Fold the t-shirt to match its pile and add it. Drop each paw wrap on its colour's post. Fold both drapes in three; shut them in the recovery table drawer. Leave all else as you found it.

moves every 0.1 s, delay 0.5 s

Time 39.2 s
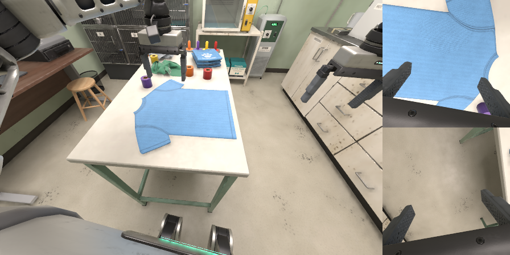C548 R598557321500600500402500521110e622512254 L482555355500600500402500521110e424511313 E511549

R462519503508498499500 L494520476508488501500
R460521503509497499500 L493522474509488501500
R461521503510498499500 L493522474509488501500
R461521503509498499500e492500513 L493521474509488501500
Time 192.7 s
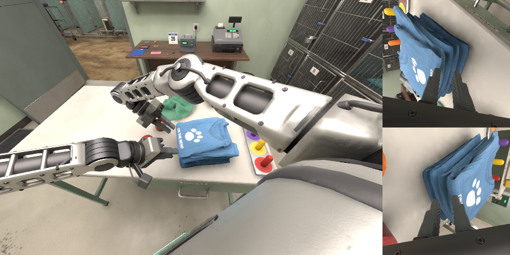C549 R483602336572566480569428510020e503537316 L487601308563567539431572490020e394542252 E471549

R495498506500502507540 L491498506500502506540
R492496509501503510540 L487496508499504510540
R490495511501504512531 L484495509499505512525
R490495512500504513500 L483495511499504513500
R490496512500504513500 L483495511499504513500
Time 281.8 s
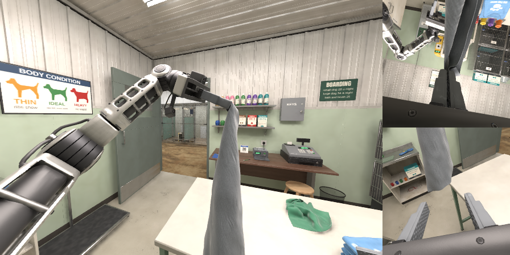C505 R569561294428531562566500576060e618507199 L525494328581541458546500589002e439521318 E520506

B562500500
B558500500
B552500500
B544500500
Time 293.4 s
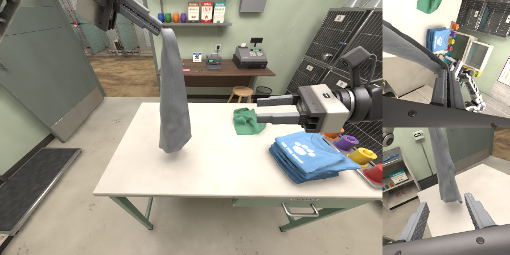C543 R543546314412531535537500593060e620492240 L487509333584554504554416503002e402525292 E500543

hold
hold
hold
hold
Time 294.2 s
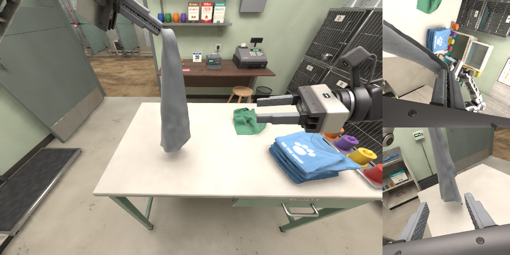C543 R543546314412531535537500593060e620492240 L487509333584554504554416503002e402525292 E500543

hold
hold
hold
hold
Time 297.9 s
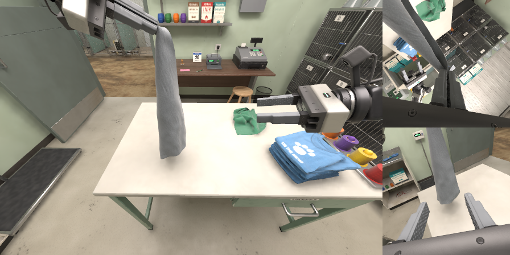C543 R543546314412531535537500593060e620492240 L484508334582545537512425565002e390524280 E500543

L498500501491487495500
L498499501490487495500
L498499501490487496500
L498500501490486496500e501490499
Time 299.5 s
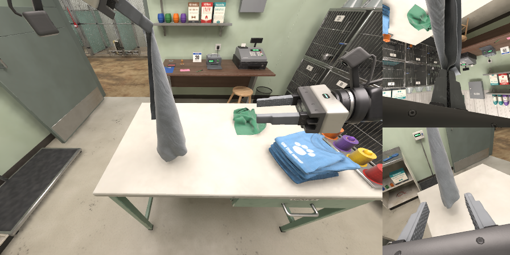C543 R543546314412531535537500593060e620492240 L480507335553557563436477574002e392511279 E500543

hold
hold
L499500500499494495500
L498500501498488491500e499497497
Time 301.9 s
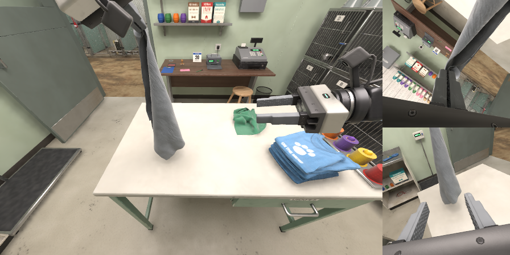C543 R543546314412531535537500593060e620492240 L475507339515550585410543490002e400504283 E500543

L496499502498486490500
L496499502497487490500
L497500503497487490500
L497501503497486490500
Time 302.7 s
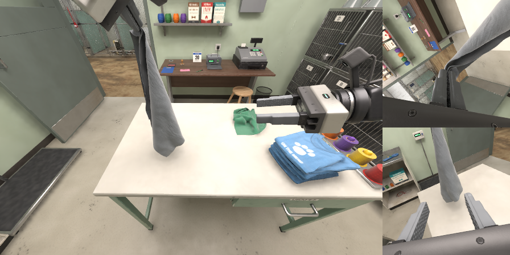C543 R543546314412531535537500593060e620492240 L472507341495556583438564454002e407500287 E500543

hold
L500499500500499499500
hold
hold
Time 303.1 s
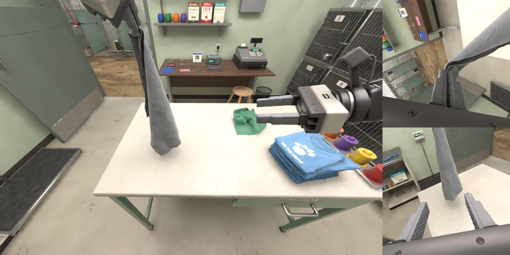C543 R543546314412531535537500593060e620492240 L471508342487560579459569440002e411498288 E500543

hold
hold
hold
hold
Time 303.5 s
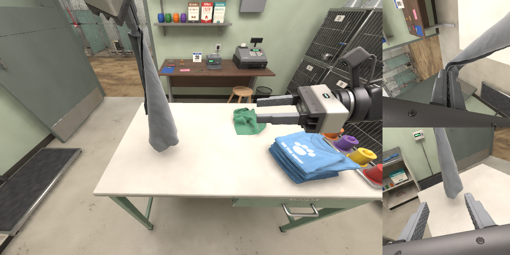C543 R543546314412531535537500593060e620492240 L470507343485562577466570437002e411496287 E500543

hold
hold
hold
hold
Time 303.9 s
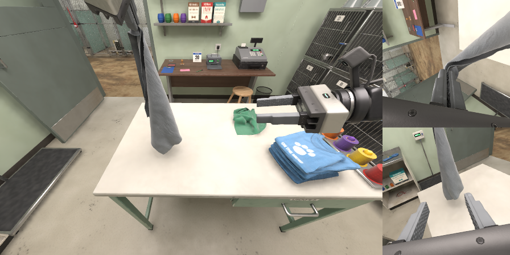C543 R543546314412531535537500593060e620492240 L470507343485562577466570437002e411496287 E500543

hold
hold
hold
hold
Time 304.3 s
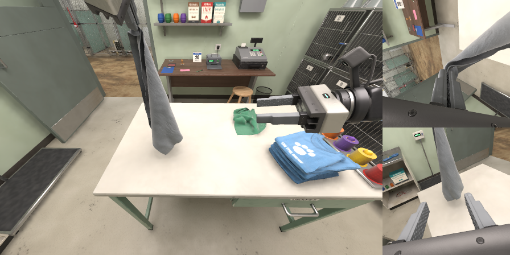C543 R543546314412531535537500593060e620492240 L470507343485562577466570437002e411496287 E500543

hold
hold
hold
hold
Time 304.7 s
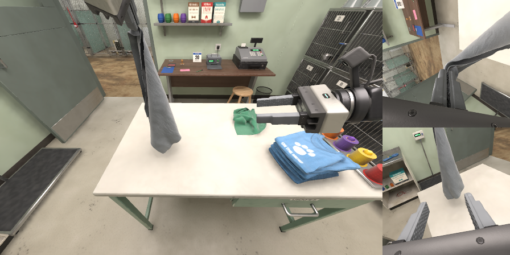C543 R543546314412531535537500593060e620492240 L470507343485562577466570437002e411496287 E500543

hold
hold
hold
hold
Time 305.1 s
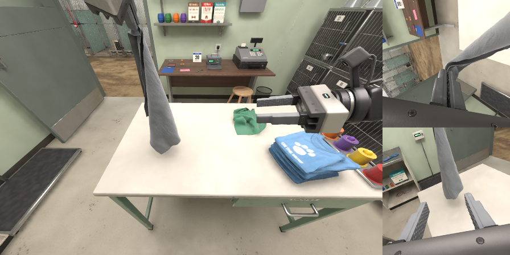C543 R543546314412531535537500593060e620492240 L470507343485562577466570437002e411496287 E500543

hold
hold
hold
hold
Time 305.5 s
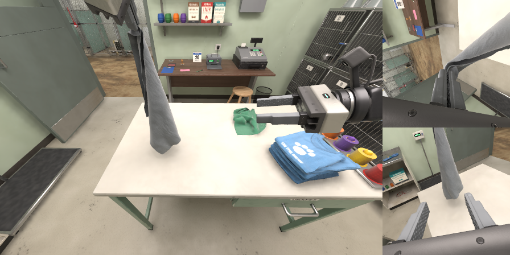C543 R543546314412531535537500593060e620492240 L470507343485562577466570437002e411496287 E500543

hold
hold
hold
hold
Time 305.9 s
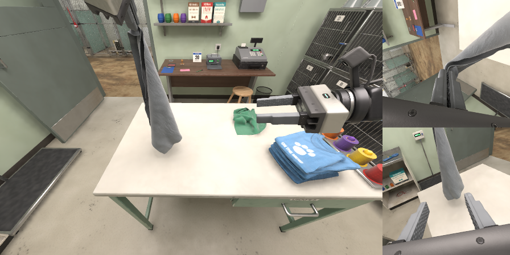C543 R543546314412531535537500593060e620492240 L470507343485562577466570437002e411496287 E500543

hold
hold
hold
hold
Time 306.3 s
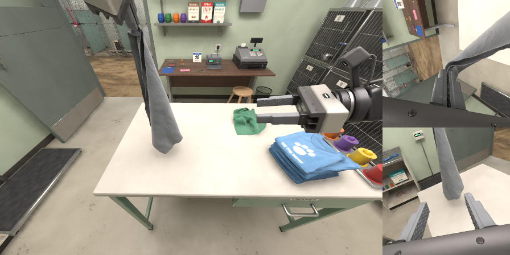C543 R543546314412531535537500593060e620492240 L470507343485562577466570437002e411496287 E500543

hold
hold
hold
hold
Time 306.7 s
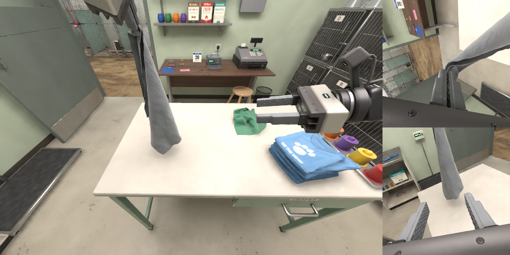C543 R543546314412531535537500593060e620492240 L470507343485562577466570437002e411496287 E500543

L499500502501497501500
L499500504502494502500
L499500506503492504500e511490500
L498500507504490505500e514485498
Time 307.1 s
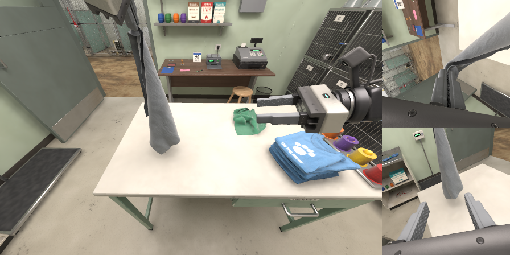C543 R543546314412531535537500593060e620492240 L470507343485562577466570437002e411496287 E500543

L497500508504489504500e516487499
L497500508504489504500e517488500
L497500508504489505500e518487499
L498499507504489505500e519489500
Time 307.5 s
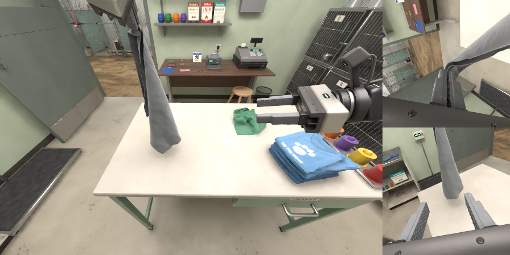C543 R543546314412531535537500593060e620492240 L470507344479560577468571437002e413496288 E500543

L498500507504489504500e520490500
L498500508504489504500e521489499
L497500508504489505500e523488498
L497500508505489505500e524489497
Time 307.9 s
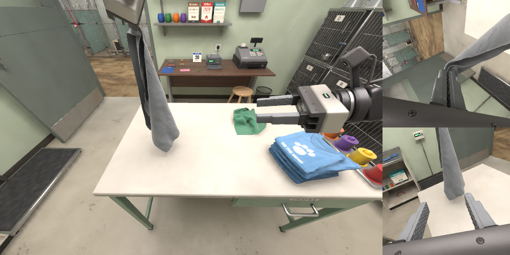C543 R543546314412531535537500593060e620492240 L469508347463553576474572436002e419490287 E500543

L498500507505489505500e525491498
L498499507504489504500e526494499
L498500508504489504500e524499502
L497500508504489505500e523503505
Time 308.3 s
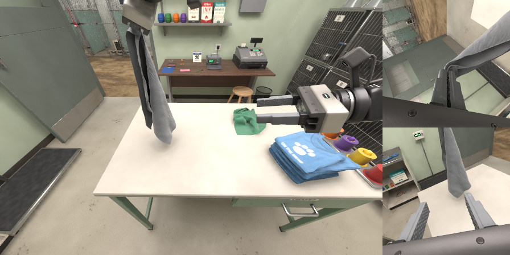C543 R543546314412531535537500593060e620492240 L468508351447546571480574436002e428485287 E500543

L497500508504489505500
L498500508504489504500
L498500508504489504500
L498500507504489505500
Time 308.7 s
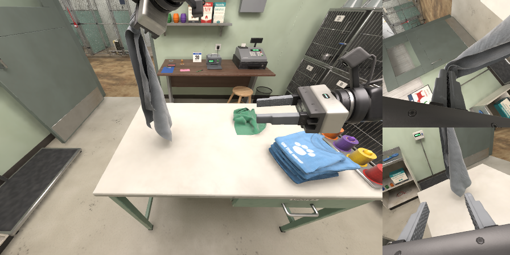C543 R543546314412531535537500593060e620492240 L467507354432537563485577438002e439481286 E500543

L498500506503492504500
L499500504502495503500
L499500502502497501500
L500500500
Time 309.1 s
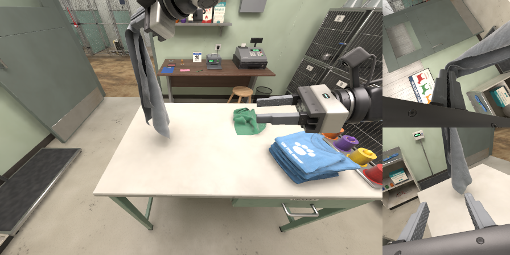C543 R543546314412531535537500593060e620492240 L466507358420529553490580441002e449484289 E500543

L500500500500500500500
hold
hold
hold
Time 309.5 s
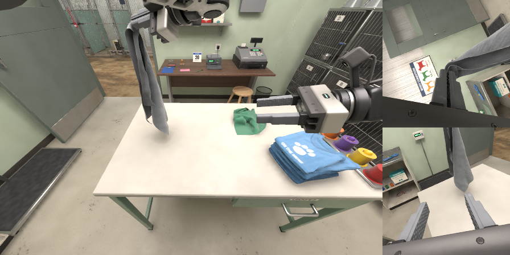C543 R543546314412531535537500593060e620492240 L465507360413522544492582443002e456488291 E500543

hold
hold
hold
hold
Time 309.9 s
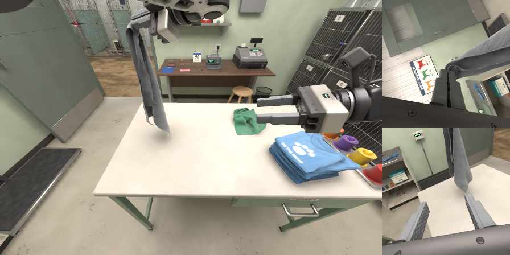C543 R543546314412531535537500593060e620492240 L465507360413522544492582444002e456488292 E500543

hold
hold
hold
hold
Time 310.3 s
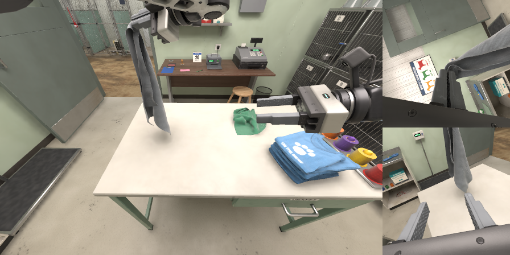C543 R543546314412531535537500593060e620492240 L465508360413522544492582444002e456488292 E500543

hold
hold
hold
hold
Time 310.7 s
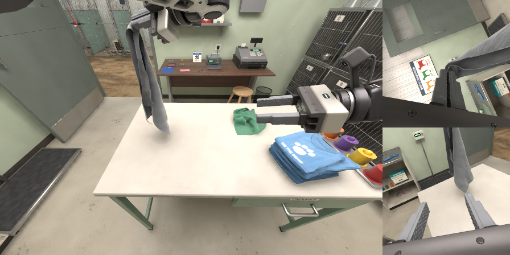C543 R543546314412531535537500593060e620492240 L465508360413522544492582444002e456488292 E500543

hold
hold
hold
hold
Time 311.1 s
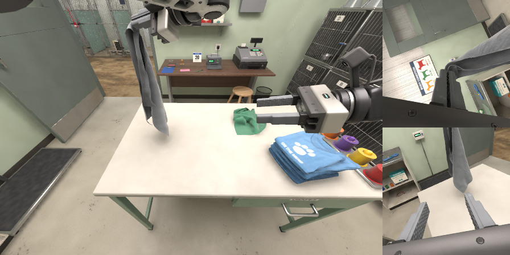C543 R543546314412531535537500593060e620492240 L465508360413522544492582444002e456488292 E500543

hold
hold
hold
hold
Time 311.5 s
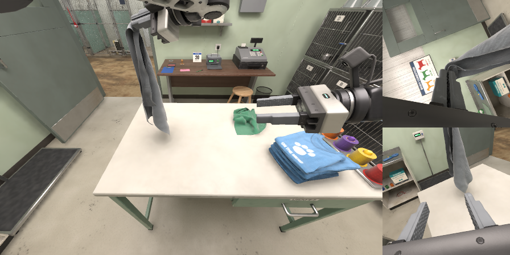C543 R543546314412531535537500593060e620492240 L465508360413522544492582444002e456488292 E500543

hold
hold
hold
hold
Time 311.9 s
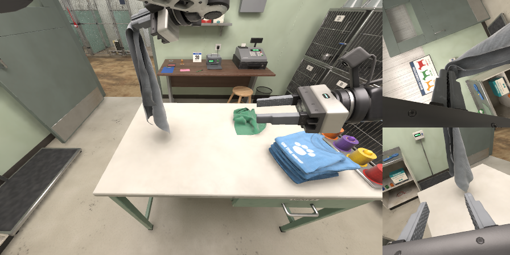C543 R543546314412531535537500593060e620492240 L465508360413522544492582444002e456488292 E500543

hold
hold
hold
hold
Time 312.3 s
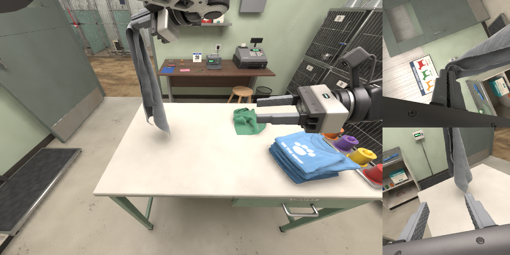C543 R543546314412531535537500593060e620492240 L465508360413522544492582444002e456488292 E500543

hold
hold
hold
hold
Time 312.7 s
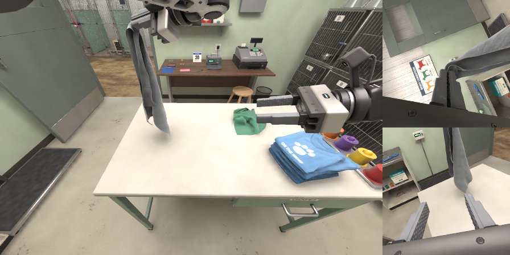C543 R543546314412531535537500593060e620492240 L465508360413522544492582444002e456488292 E500543

hold
Re503504499
Re508513496
Re512521494
